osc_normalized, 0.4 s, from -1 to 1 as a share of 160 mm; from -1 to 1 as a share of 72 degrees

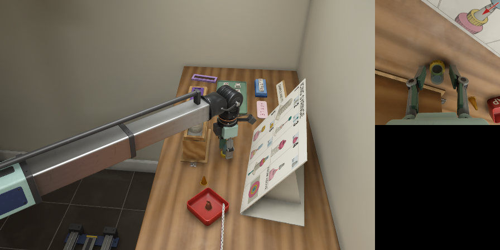R 666 -723 25, 0 0 -100, -91 -41 0, 50. Camera -303 -692 895, 78 9 -62, 10 -100 -2

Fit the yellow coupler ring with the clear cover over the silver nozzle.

[0.001, 0.000, -0.017, 0.000, 0.000, 0.000, -0.04]
